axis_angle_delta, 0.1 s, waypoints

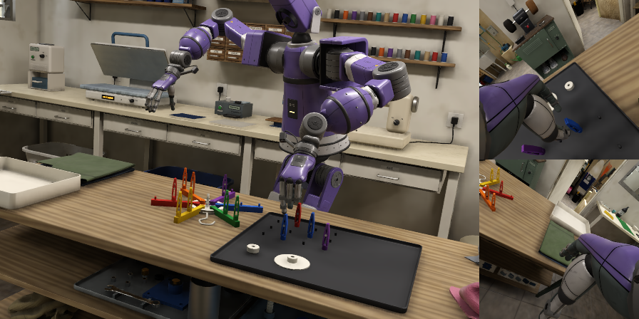R 370 -389 222, 0 0 -100, 95 30 0, 96, tips 15 -12 123, 21 106 124, 4 106 125, -13 107 122. L 494 467 96, -1 0 -100, -89 -46 0, 18, tips 15 -24 125, 15 -70 126, 7 -44 74, -10 -40 66. Base. Camera 1404 1348 489, -63 -75 -22, -78 62 9

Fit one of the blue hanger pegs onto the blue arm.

right position: 0.0 0.1 0.0; rotation: -0.99 -0.16 -0.05 0.1
left position: 0.0 0.0 -2.4; rotation: -0.10 -0.42 0.90 0.3; gripper: 1.0; thumb: 0.0 -0.6 0.0; index: 0.0 0.6 0.0; middle: 0.0 0.1 -0.1; ring: 0.0 0.0 0.0
base: 0.0 0.0 0.0
